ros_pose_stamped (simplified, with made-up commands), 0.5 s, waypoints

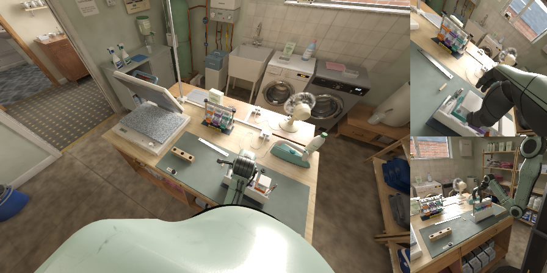R 503 73 248, 4 -1 -100, 100 6 3, 69, tips 20 12 149, 31 100 150, 8 100 150, -13 48 80. Base. Camera 95 40 944, 54 33 -78, 53 -85 0
pose: {position: {x: 0.5034, y: 0.0734, z: 0.2481}, orientation: {x: 0.686, y: 0.727, z: 0.008, w: 0.017}}
gripper: {position: 0.0690}
thumb: {thumb_x: 0.0196, thumb_y: 0.0121, thumb_z: 0.1486}
index: {index_x: 0.0306, index_y: 0.1002, index_z: 0.1503}
middle: {middle_x: 0.0080, middle_y: 0.1001, middle_z: 0.1503}
ring: {ring_x: -0.0134, ring_y: 0.0485, ring_z: 0.0798}
base: {forward: 0.0000, left: 0.0000, turn_left: 0.000}

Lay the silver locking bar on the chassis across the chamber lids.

pose: {position: {x: 0.5034, y: 0.0734, z: 0.2480}, orientation: {x: 0.686, y: 0.727, z: 0.007, w: 0.017}}
gripper: {position: 0.0824}
thumb: {thumb_x: 0.0195, thumb_y: -0.0134, thumb_z: 0.1476}
index: {index_x: 0.0200, index_y: 0.1248, index_z: 0.1482}
middle: {middle_x: 0.0073, middle_y: 0.0528, middle_z: 0.0923}
ring: {ring_x: -0.0134, ring_y: 0.0486, ring_z: 0.0800}
base: {forward: 0.0001, left: 0.0000, turn_left: 0.001}
